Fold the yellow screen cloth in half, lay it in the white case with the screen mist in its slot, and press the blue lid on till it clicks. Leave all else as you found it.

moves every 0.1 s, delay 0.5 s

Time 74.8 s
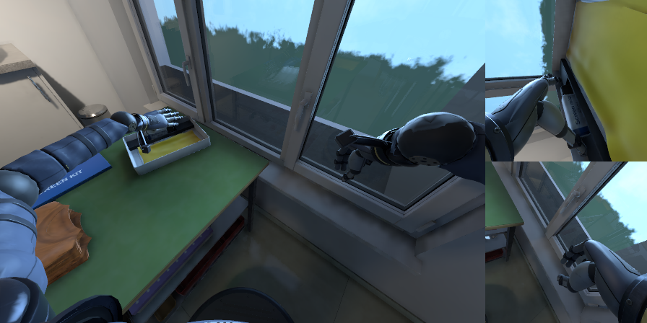C547 R565589326500600500513500599022t515528624i523566625m506566626r490540566l478539559e632548260 L404619413459571557421503439096t518529616i524372612m504345601r482353596l462377585e383573296

Lt501500500m500501500
Lt501499500m500501500
Lt501499501m500498497
Lt502499501i499506504m500497496
Lt503498502i498508505m500497497
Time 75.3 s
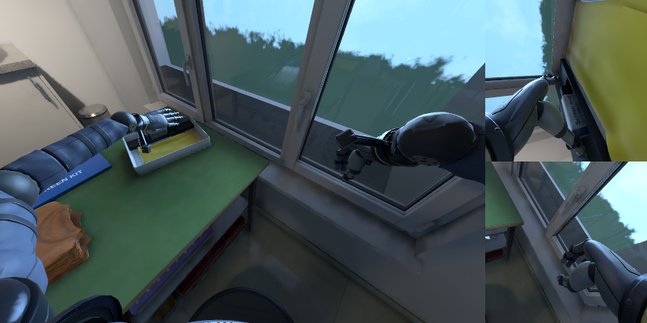C547 R565589326500600500513500599022t515528624i523566625m506566626r490540566l478539559e632548260 L404619413459571557421503439096t516530615i524372612m504346602r482353596l462377585e383573296

Lt504490505i499508505m500497497
Lt504481508i499508505
Lt503479507i499508504m500498497
Lt501480507i499508504m500497496
L501502502t500482506i500508504
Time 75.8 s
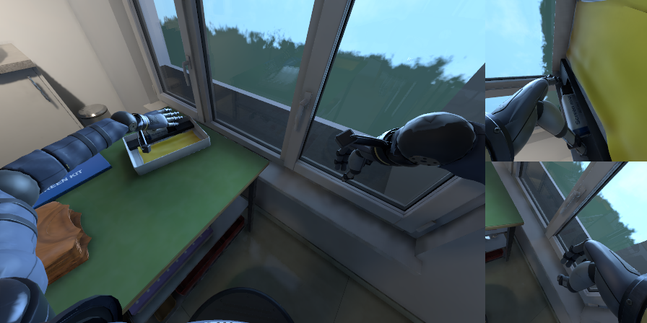C547 R565589326500600500513500599022t515528624i523566625m506566626r490540566l478539559e632548260 L404619413459571557421503439096t518527616i523377616m504347603r482353596l462377585e383573296

L500503502t497485505i502506503
Lm500500499
Li503505503m500501501
Lt497485506m500502503
hold
